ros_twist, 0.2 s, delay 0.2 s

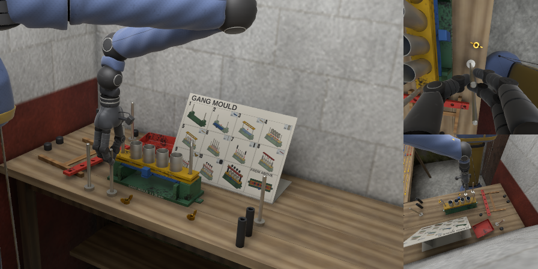R 498 -165 141, 0 0 -100, -99 -12 0, 0, tips 0 -10 176, 15 13 179, -15 2 174. Base. Camera -565 -1238 860, 76 52 -39, 58 -81 6

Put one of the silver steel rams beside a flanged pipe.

twist: {linear: {x: 0.001, y: 0.000, z: 0.028}, angular: {x: 0.00, y: 0.00, z: 0.00}}
gripper: {position: 0.000}
thumb: {thumb_x: 0.000, thumb_y: 0.000, thumb_z: 0.000}
index: {index_x: 0.000, index_y: 0.000, index_z: 0.000}
middle: {middle_x: 0.000, middle_y: 0.000, middle_z: 0.000}
cmd_vel: {linear: {x: 0.000, y: 0.000}, angular: {z: 0.00}}
